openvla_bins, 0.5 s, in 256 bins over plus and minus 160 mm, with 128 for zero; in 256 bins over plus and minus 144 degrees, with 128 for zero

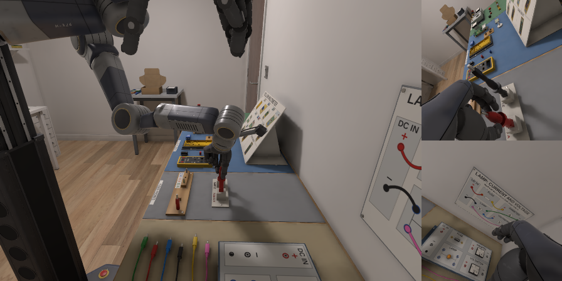R -31 -104 235, 0 93 38, 99 4 -11, 96, tips 15 -12 123, 21 106 124, 4 106 125, -13 107 122, -28 104 102. L 36 105 727, 0 93 38, 23 37 -90, 21, tips 15 -29 124, 24 -65 125, 6 -65 125, -10 -40 66, -22 -39 60. Base. Camera 482, 0 -93 -38

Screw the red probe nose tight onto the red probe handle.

128 128 128 128 128 128 255 128 128 128 128 128 128 128 128 128 128 128 128 128 128 128 128 128 128 128 135 131 0 129 122 127 127 132 128 128 133 127 128 128 127 129 128 126 128 128 128
